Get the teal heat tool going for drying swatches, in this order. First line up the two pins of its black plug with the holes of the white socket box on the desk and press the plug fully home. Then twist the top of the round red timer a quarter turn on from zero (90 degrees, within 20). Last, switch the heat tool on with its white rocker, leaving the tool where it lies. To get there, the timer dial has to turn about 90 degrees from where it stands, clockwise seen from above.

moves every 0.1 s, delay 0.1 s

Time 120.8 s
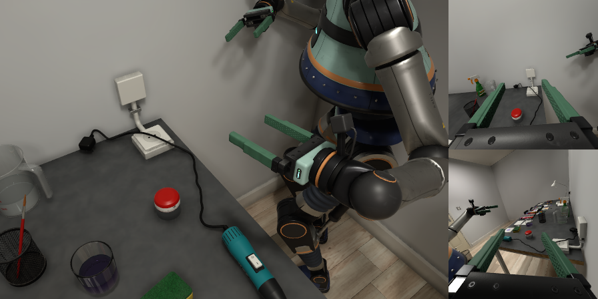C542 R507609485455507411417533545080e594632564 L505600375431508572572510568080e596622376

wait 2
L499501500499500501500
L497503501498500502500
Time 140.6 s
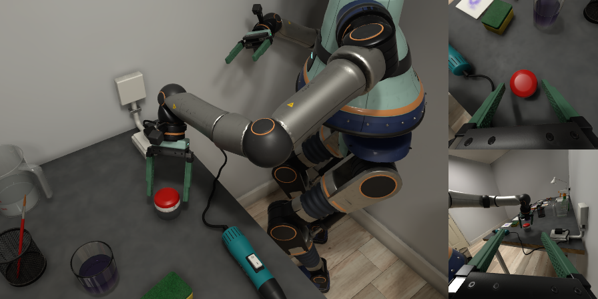C542 R507626485455507411417533545080e594650564 L459667391490587451402500519080e513603369

L499503498
hold
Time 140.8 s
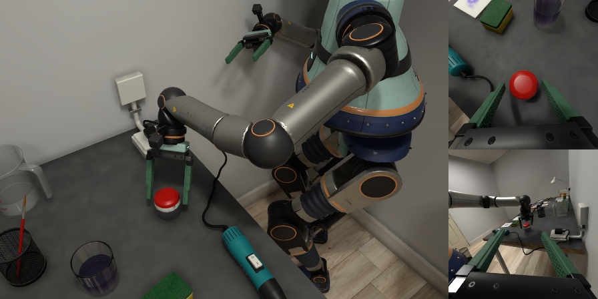C542 R507626485455507411417533545080e594650564 L459668390490587451402500519080e513603369

L500500500
L500499501500500500460
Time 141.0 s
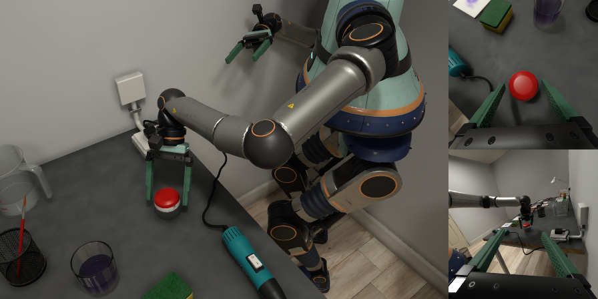C542 R507626485455507411417533545080e594650564 L459669390490587451402500519080e513603369

L500500500500500500460
L500500500500500500460
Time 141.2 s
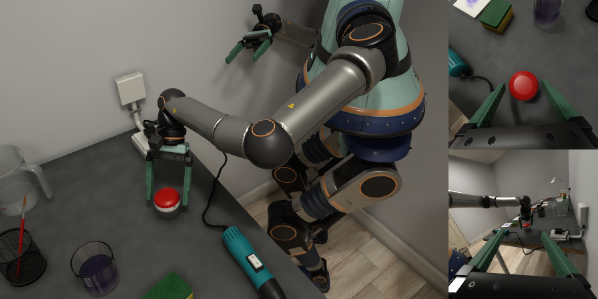C542 R507626485455507411417533545080e594650564 L459668390490586451402500519076e513603369

L500500500500500500460
L500500500500500500490
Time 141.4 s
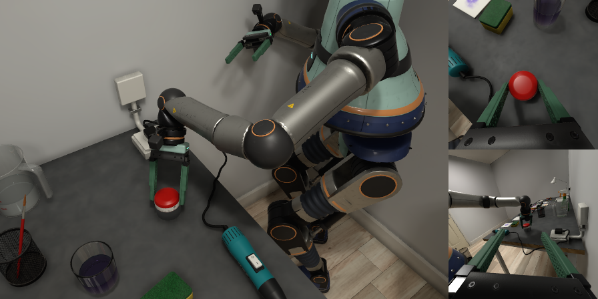C542 R507626485455507411417533545080e594650564 L459668390490586451402500519061e513603369

L500500500500500500490
L500500500500500500490
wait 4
L500503500
L500507500
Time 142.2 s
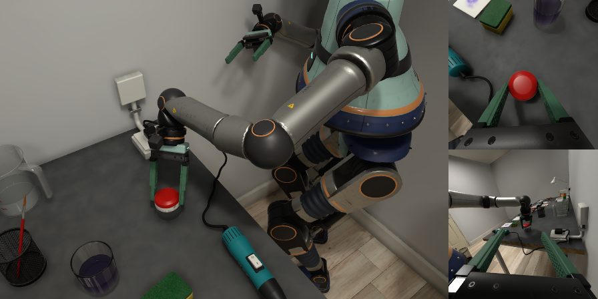C542 R507626485455507411417533545080e594650564 L459668390490587451402500519061e513603369

L500507500500503500500
L500507500500506500500
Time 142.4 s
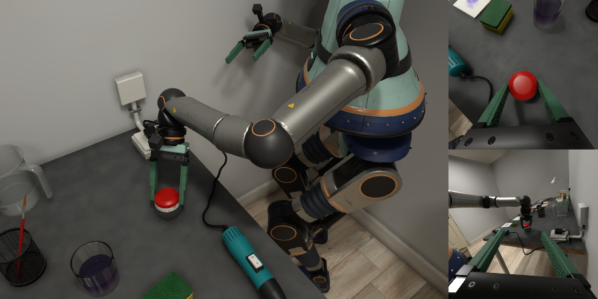C542 R507626485455507411417533545080e594650564 L459668390490586451402500519061e513603369

L500508500501511500500
L500508500501516500500
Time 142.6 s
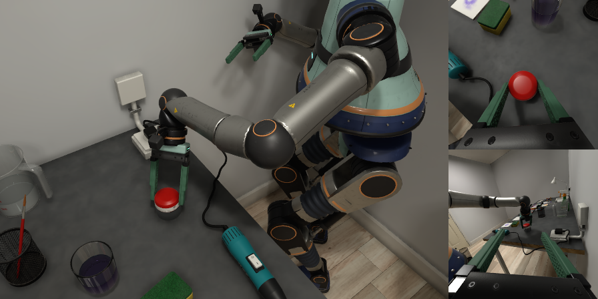C542 R507626485455507411417533545080e594650564 L459668390488586451403500523061e514603368

L500508500501518500500
L500508501501519500500
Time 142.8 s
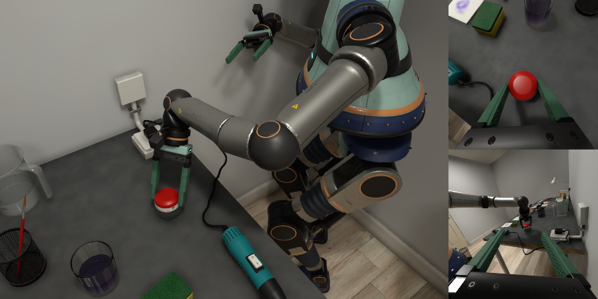C542 R507626485455507411417533545080e594650564 L459668390483586453406500534061e515603366

L501508501501519500500
L501508501501519500500
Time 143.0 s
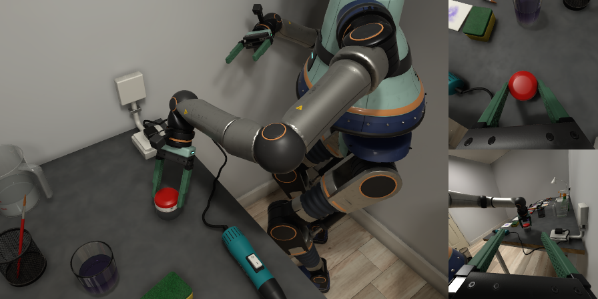C542 R507626485455507411417533545080e594650564 L458668390477586455411500546061e518602364

L501508501501519500500
L501508501501519500500
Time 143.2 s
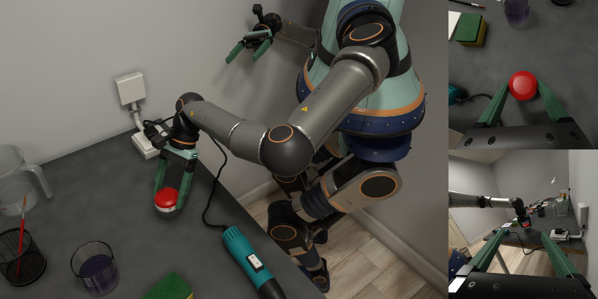C542 R507626485455507411417533545080e594650564 L458668390469586460421500561061e522600360

L501508501501519499500
L501508501501519499500
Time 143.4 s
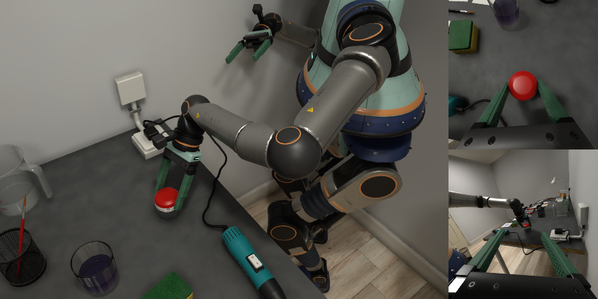C542 R507626485455507411417533545080e594650564 L458668390465586463427500569061e523600358

L502508501501519500500
L502508501501519500500
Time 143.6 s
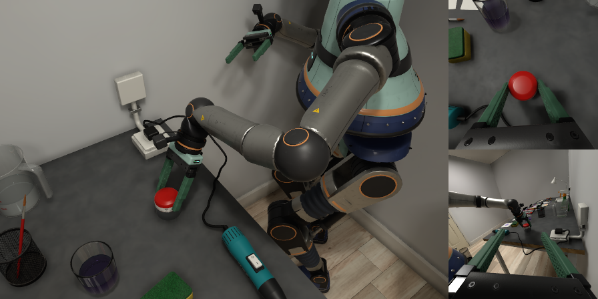C542 R507626485455507411417533545080e594650564 L458668390460586469440501580061e527598355

L502508501501519499500
L502508501501519499500
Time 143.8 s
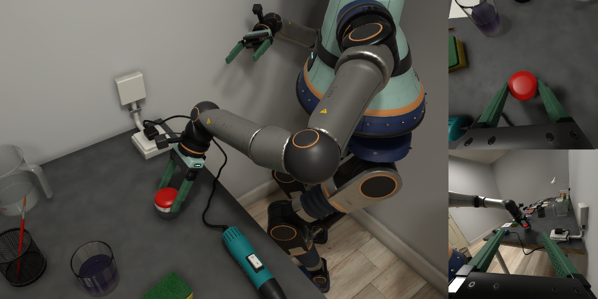C542 R507626485455507411417533545080e594650564 L458668390455586475452501588061e530596353

L502508501502519499500
L502508501502519499500
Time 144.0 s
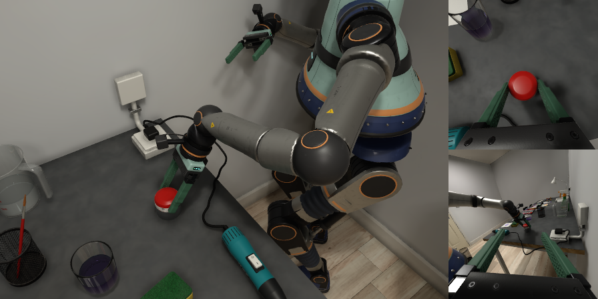C542 R507626485455507411417533545080e594650564 L458668390452586481465501594061e534595351

L502508501501518499500
L502508502501518499500
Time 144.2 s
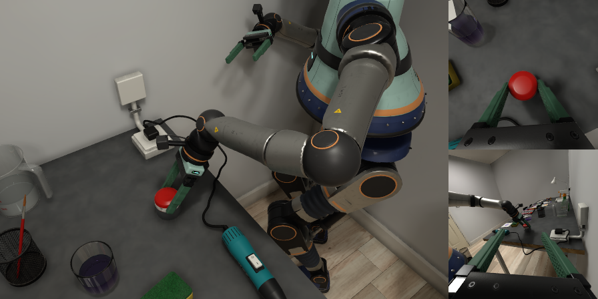C542 R507626485455507411417533545080e594650564 L458668390451586487475500597061e535594350

L502508501501519499500
L503507501502519499500
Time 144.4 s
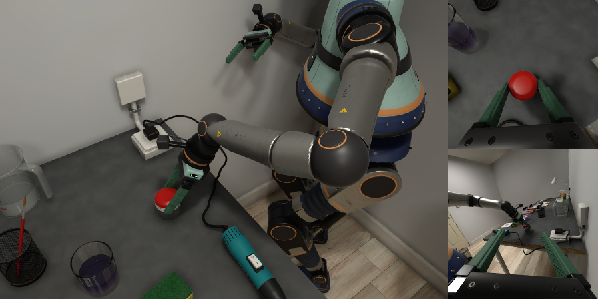C542 R507626485455507411417533545080e594650564 L458668390449586495491501600061e539592348

L503507501502518499500
L502508501501517499500
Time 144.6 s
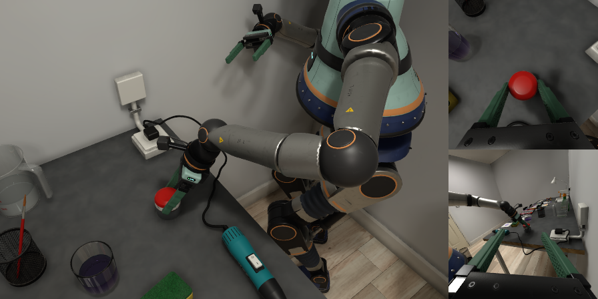C542 R507626485455507411417533545080e594650564 L458668390449586500502501600061e540592347

L502508501501513499500
L502507501501509499500
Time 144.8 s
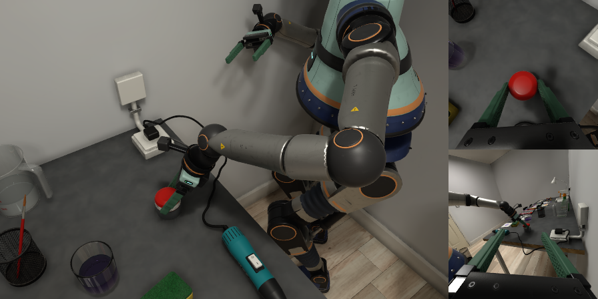C542 R507626485455507411417533545080e594650564 L458669390449586507514501599061e542591347

hold
hold
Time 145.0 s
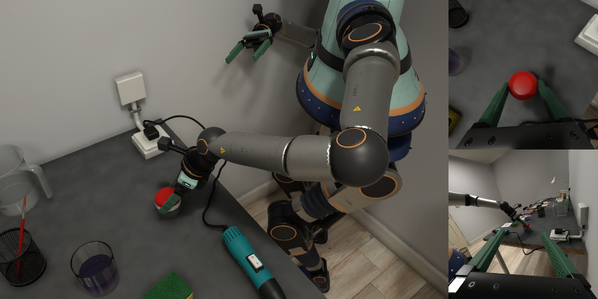C542 R507626485455507411417533545080e594650564 L458669390450586510521501598061e542590346

hold
L501504500
L501501500501501498520
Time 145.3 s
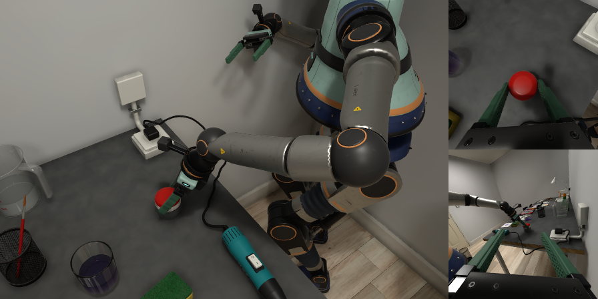C542 R507626485455507411417533545080e594650564 L458669390450586510522501598061e543590346

L500500500
L500500500
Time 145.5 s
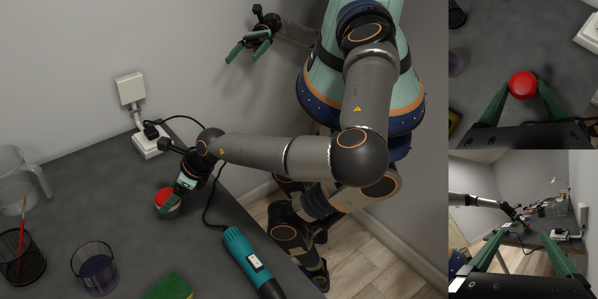C542 R507626485455507411417533545080e594650564 L458669390451587511523500597062e543590346

hold
L501499500
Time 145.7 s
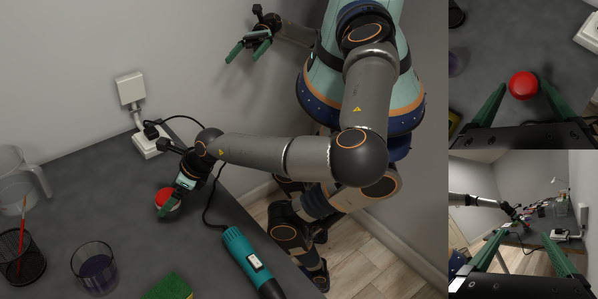C542 R507626485455507411417533545080e594650564 L458669390452587511523500597080e542590346

L502495499
L504489499
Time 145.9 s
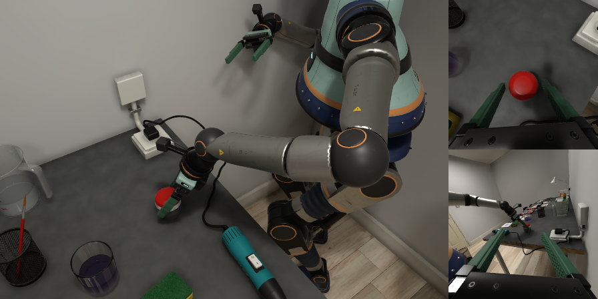C542 R507626485455507411417533545080e594650564 L459668390452587512523500597080e543590346

L507480498
L511473496500499500500
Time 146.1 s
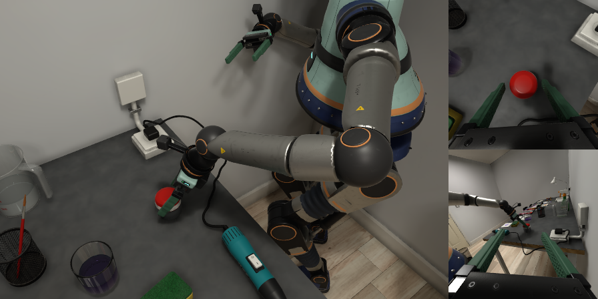C542 R507626485455507411417533545080e594650564 L459666390452587512523500597080e544589346

L517474492500496500500
L524479486500492499460
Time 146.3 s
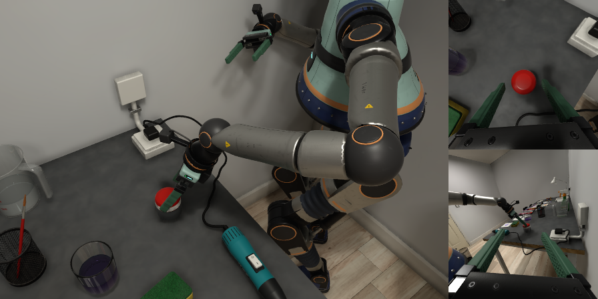C542 R507626485455507411417533545080e594650564 L462659389451587511522500598080e550586344

L529487479500488498460
L533494475500485498460e534489495
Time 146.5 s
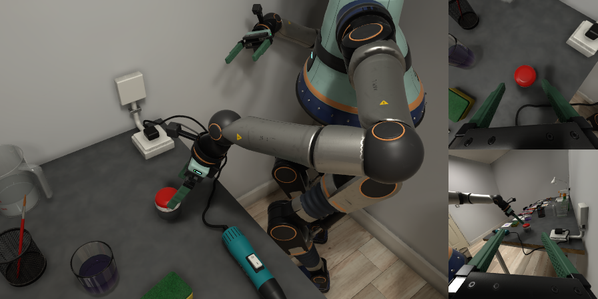C542 R507626485455507411417533545080e594650564 L467655386451587508517500599079e553584343

L535498473501483498460
L537499472501482498460
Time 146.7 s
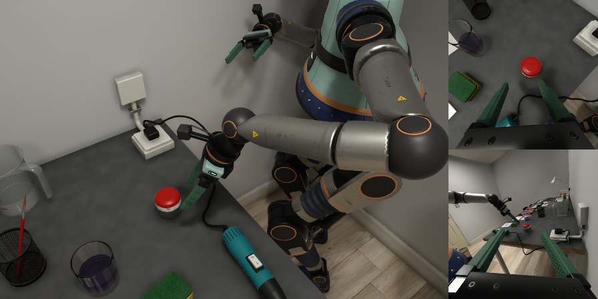C542 R507626485455507411417533545080e594650564 L474654381452588503506500600061e561582342

L537500472500483497460
L536499473500483497460
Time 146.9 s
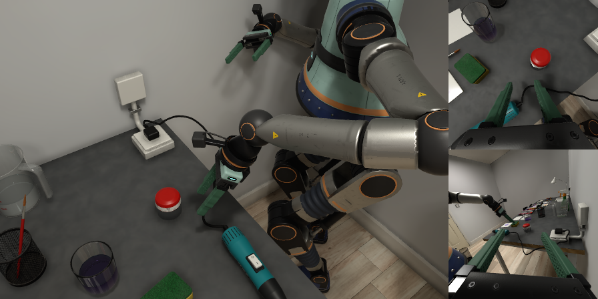C542 R507626485455507411417533545080e594650564 L482654375453588497492499600043e569579342

L537499472501483497467e536491507
L537498471500483497500
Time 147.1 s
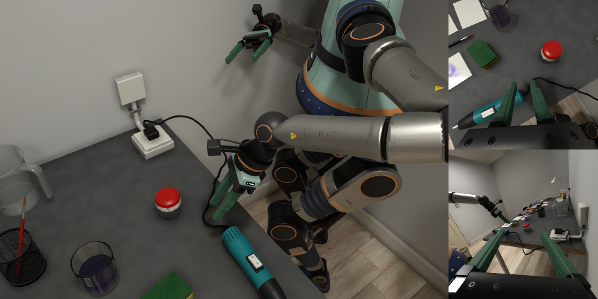C542 R507626485455507411417533545080e594650564 L492653367456589490476499597020e581575344

L536498472500483497500
L537499473500482498500
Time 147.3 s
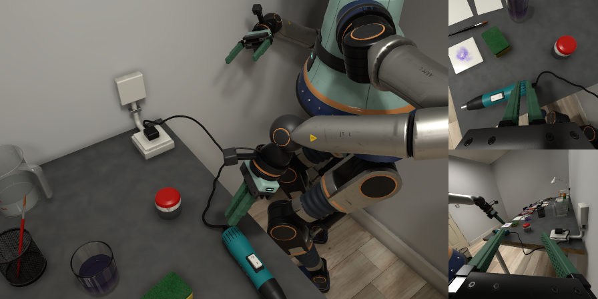C542 R507626485455507411417533545080e594650564 L498653363458590486467499594007e585574345

L536499474501483498500e530491514
L531499477501485498500e527494513
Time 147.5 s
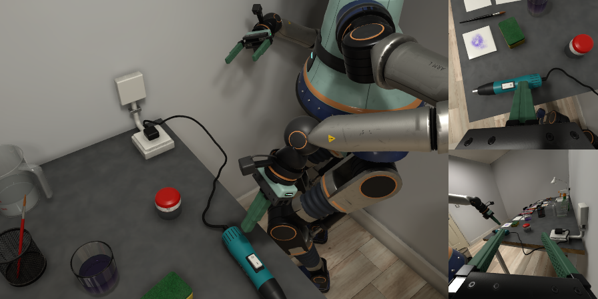C542 R507626485455507411417533545080e594650564 L506652356461590481454499589000e592570348

L523499482500489498500e519495510
L515499489500493499500
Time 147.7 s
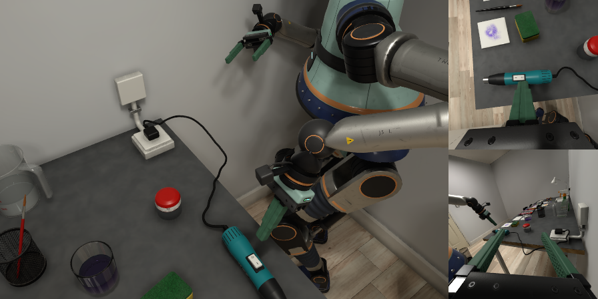C542 R507626485455507411417533545080e594650564 L513652351465591478444499583000e598569351

L507500495500497499500
hold
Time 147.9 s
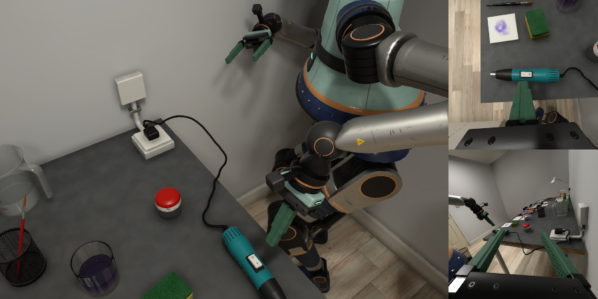C542 R507626485455507411417533545080e594650564 L517652349467591476440499580000e601568353

hold
hold
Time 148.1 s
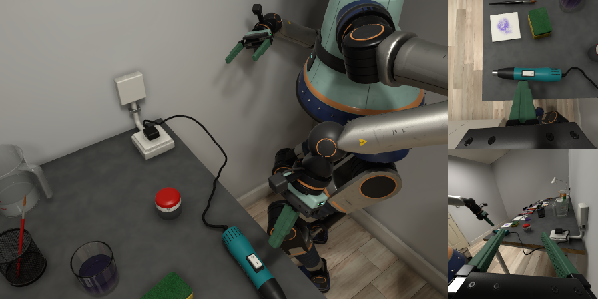C542 R507626485455507411417533545080e594650564 L518652348468591476439500579000e601568353

L497502498
L494506496
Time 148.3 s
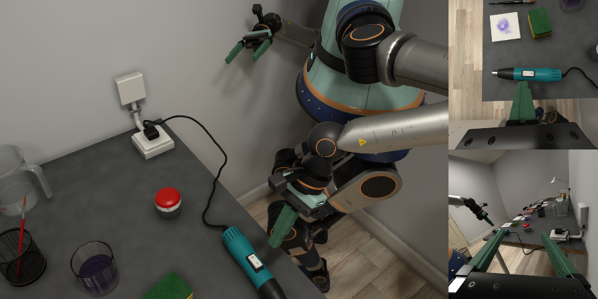C542 R507626485455507411417533545080e594650564 L517652348468591476439500580000e601568352

L490512493
L487516490
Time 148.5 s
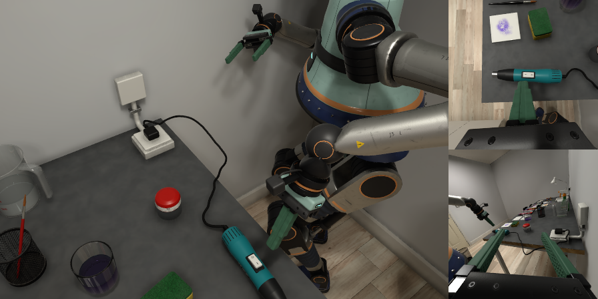C542 R507626485455507411417533545080e594650564 L516653348468591476439500580000e600568352

L486518490
L488517492
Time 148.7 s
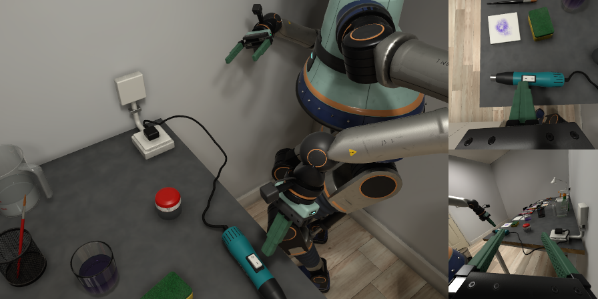C542 R507626485455507411417533545080e594650564 L513658345468592476439500580000e594571348

L494513496
L498511499e495507497
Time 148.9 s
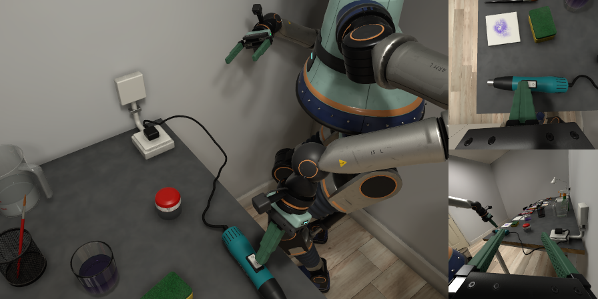C542 R507626485455507411417533545080e594650564 L511661344468592476439500580000e592572348

L499509499
L499508499
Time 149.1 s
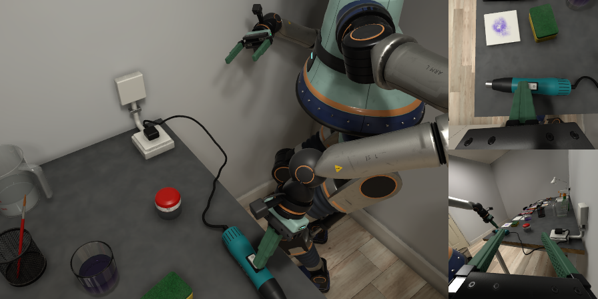C542 R507626485455507411417533545080e594650564 L510663343468592476439500580000e591573347

L500506500
L500504501
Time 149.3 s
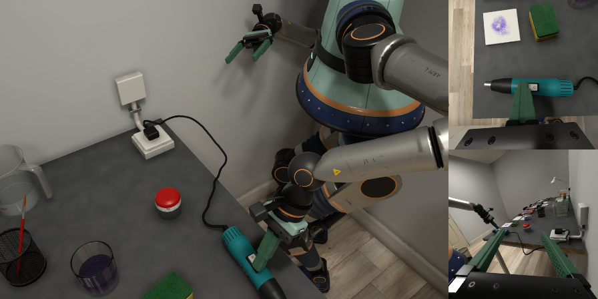C542 R507626485455507411417533545080e594650564 L510665343468591476440500580000e590574347

hold
hold
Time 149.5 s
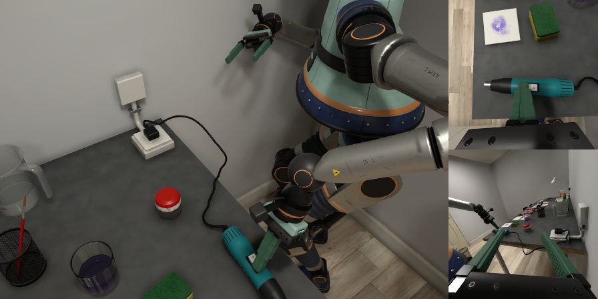C542 R507626485455507411417533545080e594650564 L510665343467591475439500580000e590574346

L500498501
L501491501
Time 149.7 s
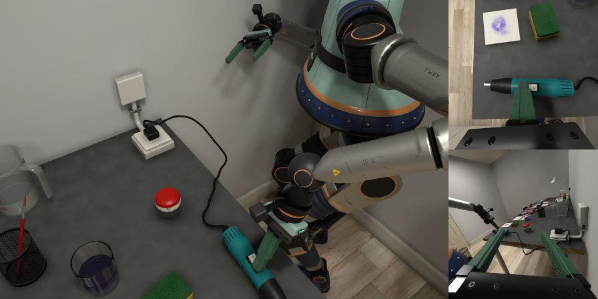C542 R507626485455507411417533545080e594650564 L510665343467591475439500580000e590573347

L502479502
L504469503500500500540e517492507
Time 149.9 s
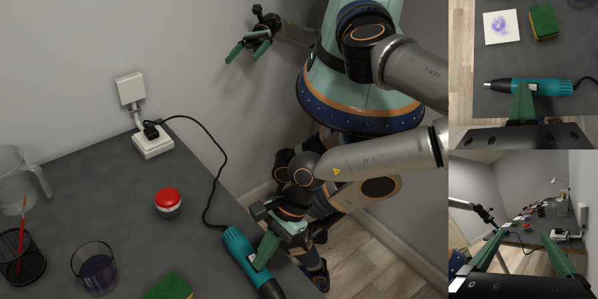C542 R507627485455507411417533545080e594650564 L510663343468591476439500580000e591573347

L507465505500500500540e521492510
L509463507500500500540e522490512
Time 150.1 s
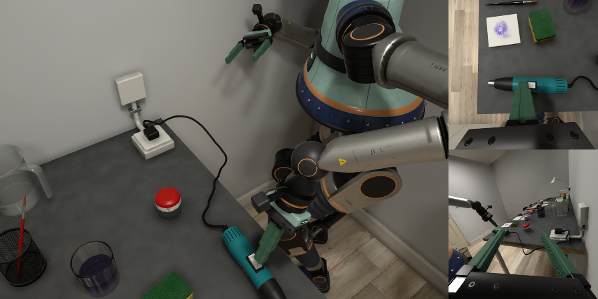C542 R507626485455507411417533545080e594650564 L511655344468591475439500580006e596570350

L511465508500500500540e520490513
L510468508500500500540e518491512
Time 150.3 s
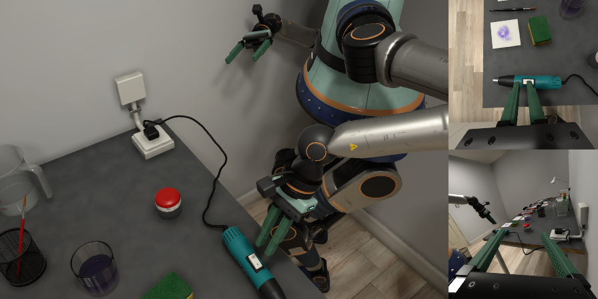C542 R507627485455507411417533545080e594650564 L513649345468591475439500579019e599569351

L507476506500500500540e513494509
L504485503500500500540
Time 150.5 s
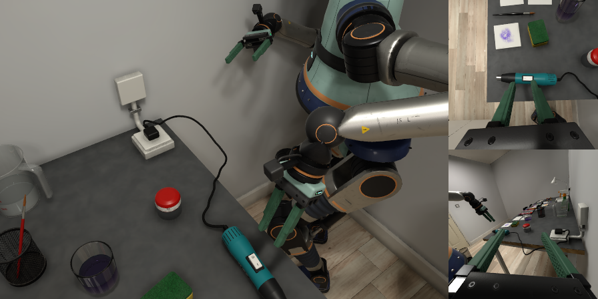C542 R507626485455507411417533545080e594650564 L515641347468591475439500579037e603567354

L502494501500500500534
hold
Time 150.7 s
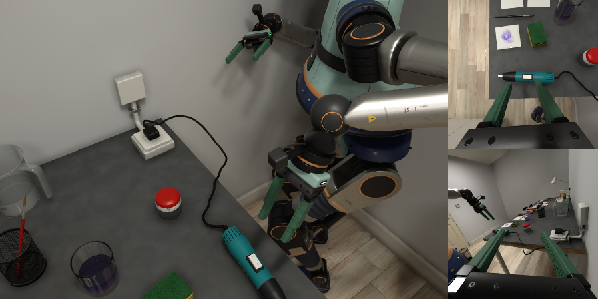C542 R507626485455507411417533545080e594650564 L516638348467591475439500579055e605566355

L500500500
hold
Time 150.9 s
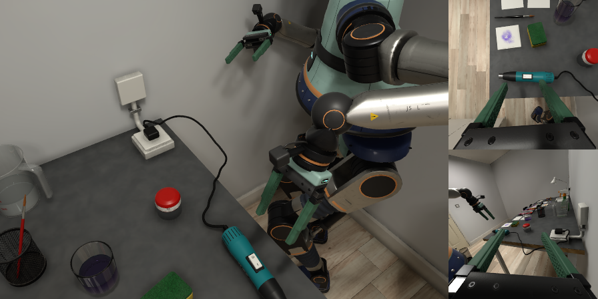C542 R507626485455507411417533545080e594650564 L517637348467591475439500579073e605566355

hold
hold
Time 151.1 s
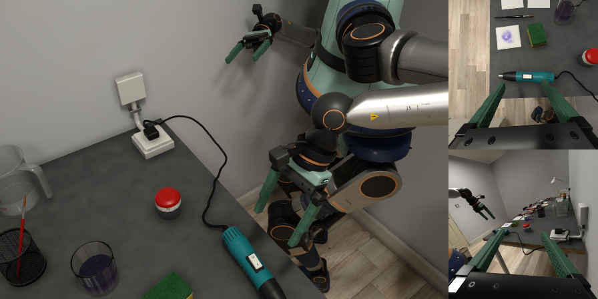C542 R507626485455507411417533545080e594650564 L517637348468591475439500579080e605566355

hold
hold
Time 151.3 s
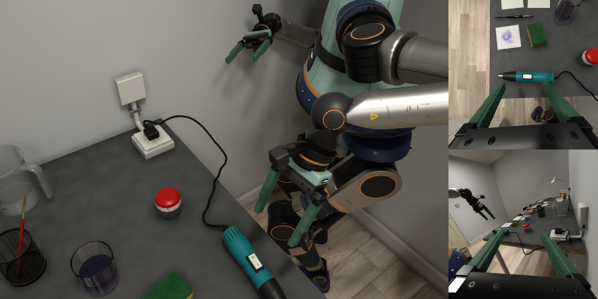C542 R507626485455507411417533545080e594650564 L517637348468591475439500579080e605566355

hold
hold
